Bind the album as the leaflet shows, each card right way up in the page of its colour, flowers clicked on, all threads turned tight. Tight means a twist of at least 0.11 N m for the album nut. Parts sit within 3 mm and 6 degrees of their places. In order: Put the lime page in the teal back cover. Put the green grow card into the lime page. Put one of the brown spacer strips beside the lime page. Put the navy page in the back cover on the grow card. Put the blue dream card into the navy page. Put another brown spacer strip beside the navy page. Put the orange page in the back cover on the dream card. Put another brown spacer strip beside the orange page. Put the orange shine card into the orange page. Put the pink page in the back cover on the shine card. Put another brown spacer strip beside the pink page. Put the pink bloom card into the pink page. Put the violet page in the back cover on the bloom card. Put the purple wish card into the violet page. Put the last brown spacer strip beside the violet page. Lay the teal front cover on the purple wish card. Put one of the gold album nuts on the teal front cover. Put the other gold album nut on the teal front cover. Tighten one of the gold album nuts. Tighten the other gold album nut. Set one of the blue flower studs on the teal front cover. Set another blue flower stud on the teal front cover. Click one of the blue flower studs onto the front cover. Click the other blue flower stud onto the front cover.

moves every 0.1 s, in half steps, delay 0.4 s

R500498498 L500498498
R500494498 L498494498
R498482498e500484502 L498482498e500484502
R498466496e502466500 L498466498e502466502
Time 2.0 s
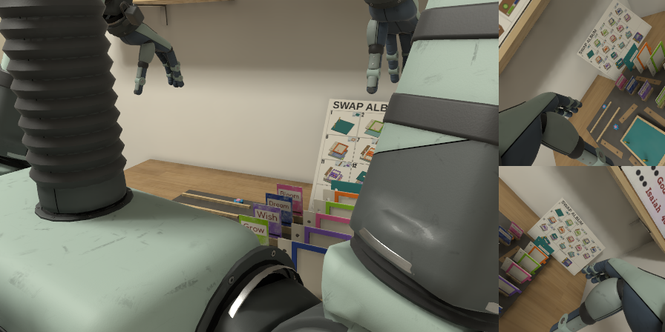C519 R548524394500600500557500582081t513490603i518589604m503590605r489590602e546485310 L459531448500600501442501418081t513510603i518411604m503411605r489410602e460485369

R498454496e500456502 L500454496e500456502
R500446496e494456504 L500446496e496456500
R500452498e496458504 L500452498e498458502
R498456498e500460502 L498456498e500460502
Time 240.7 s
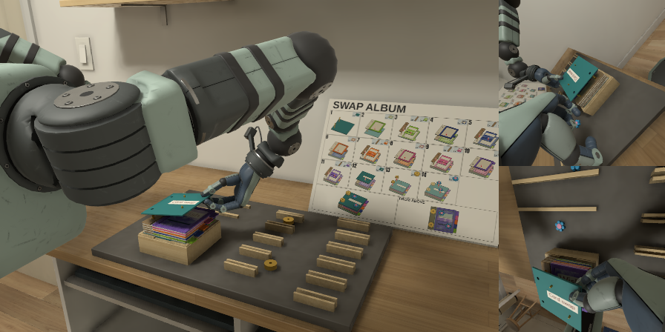C519 R477590454403511477509599509000t512534604i517546605m503545605r489540602e521519399 L432590474500600501411500546024t513486591i514436591m505464562r492466555e357502463

R500498496502500500500
R500500496
R500504498500500500500
R500506500498500498500
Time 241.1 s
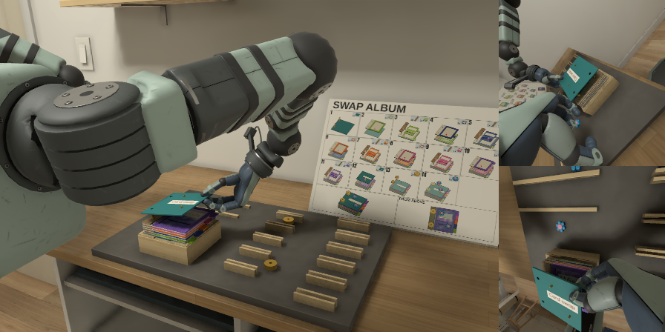C519 R476590454403511477509599509000t512534604i517546605m503545605r489540602e521519399 L432590475501600501411500546024t513486591i514436591m505464562r492466555e357502463

R498504498496500494500
R496502496494500494500
R496500496496500496500
R498500498498500496500
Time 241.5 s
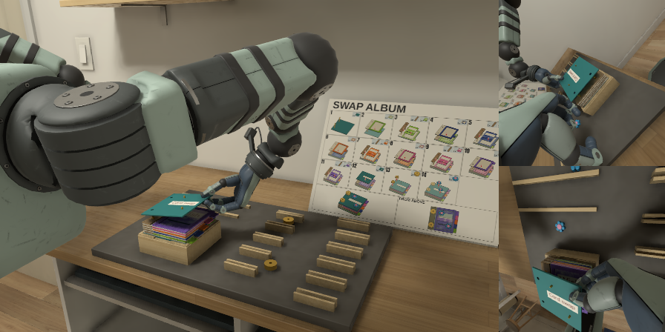C519 R477590454403511477509599509000t512534604i517546605m503545605r489540602e521520399 L432590475500600501411500546024t513486591i514436591m505464562r492466555e357502463

R498500500498500496500
R500500502
R502500498498500498500
R502498496498500496500
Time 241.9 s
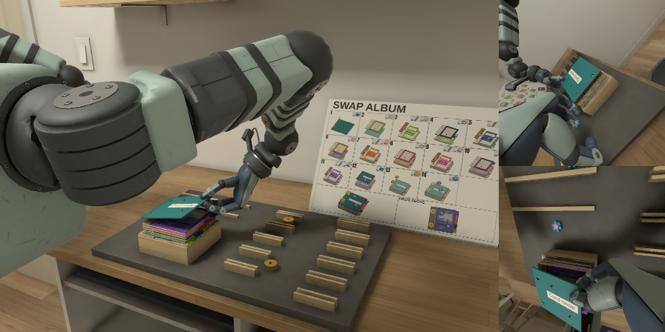C519 R476591454404515477514599506000t512534604i517546605m503545605r489540602e520519400 L432590475501600501411500546024t513486591i514436591m505464562r492466555e357502463

R498496496497500492500
R496496496
hold
hold
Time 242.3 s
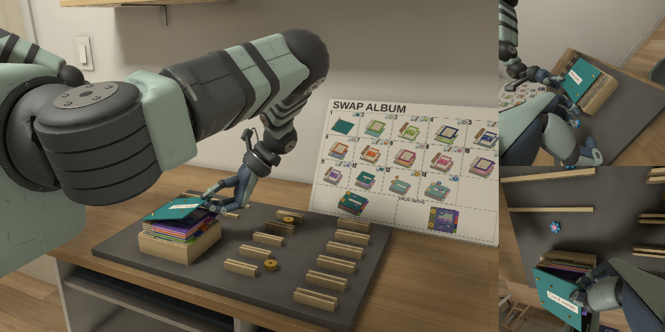C519 R476591455404517476516599505000t512534604i517546605m503545605r489540602e519518401 L432590475500600501411500546024t513486591i514436591m505464562r492466555e357502463

hold
R500498498 Li500499502m500500501
Lt501504506i500494508m499499510
Rt499510496r501498499 Lt501512512i502485513m499491527
Lt502520512i503482511m499466539
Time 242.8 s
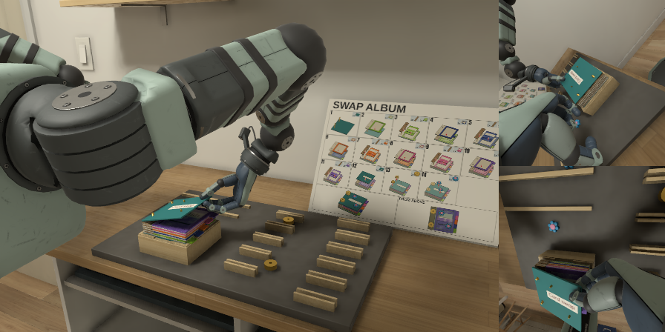C519 R476591454405519476519598503000t512534604i517546605m503545605r489540602e518517402 L432590475501600501411500546024t513486591i514436591m505464562r492466555e357502463

Lt500519506i506483504m501450531
Lt499512501i502491500m501461514
Lt498506499i503496499m501475502
Li502499500
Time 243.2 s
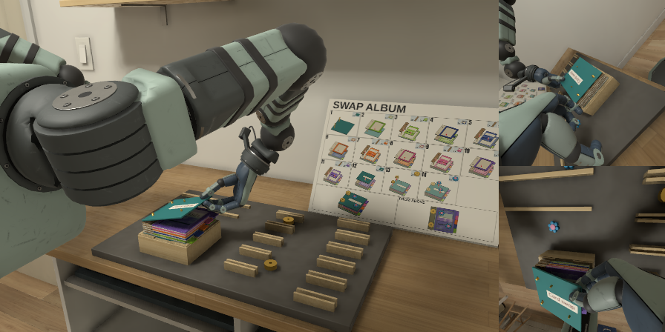C519 R476591455405519476519598503000t512534604i517546605m503545605r490539602e518517402 L432590475501600501411500546039t514494600i514424603m504460582r492466555e357502463

Lm500495500
hold
R500498498500502498500t499505498i500496498m500499499r500499500
Rt500501500i500499500m500499500r500500501
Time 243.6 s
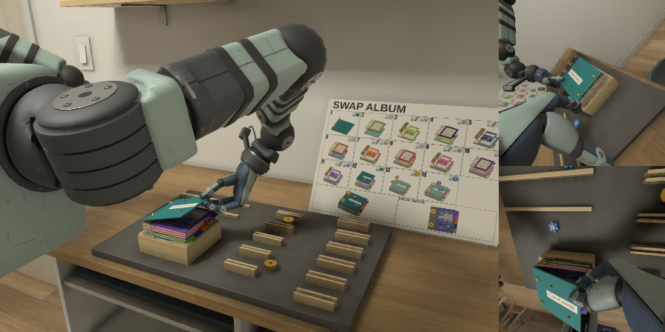C519 R476591455405519476519598503000t512534604i517546605m503544605r490539602e518517402 L432590475500600501411500546081t513510603i518412604m505413605r492466555e357502463

R498498498500500500500t500499500i500501500m500501500r500501500
Ri500501500m500501500
Rt500499500i500501500m500502500r500502500
Ri500501500r500502500
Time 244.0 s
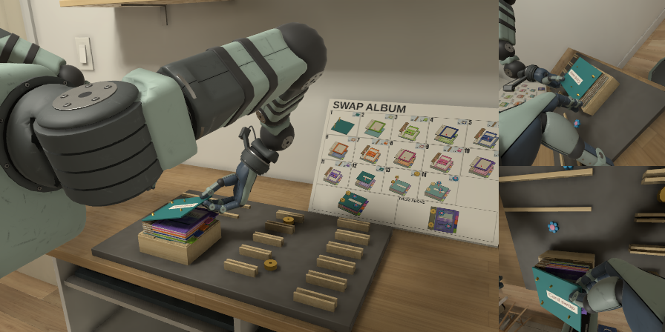C519 R476591455405520477520598503000t512533604i517546605m503545605r490539602e518516402 L432590475500600501411500546081t513511603i520411604m505411605r492466555e357502463

Rt500495500i500505500m500505500r500506500
Rm500506500r500510500
Ri501504500r500510500
Rt500498500m501502500
